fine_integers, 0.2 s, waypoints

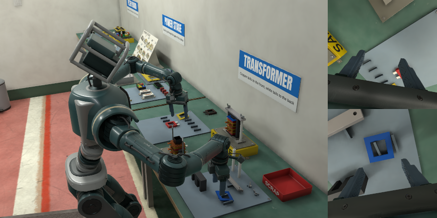R 420 -364 877, 0 0 -100, -16 -99 0, 76. L 464 163 957, 10 -3 -99, -67 74 -9, 70. Base. Camera -149 -1358 1776, 29 85 -43, 94 -34 -4
42046,-36426,87688,-31283,2565,-15,7575,46367,16269,95689,-11057,28509,-1039,7026,0,0,0

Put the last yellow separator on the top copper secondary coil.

42041,-36430,87652,-31288,2566,-8,7575,48488,20966,94351,-13236,27240,-1026,7326,-14,-3,1
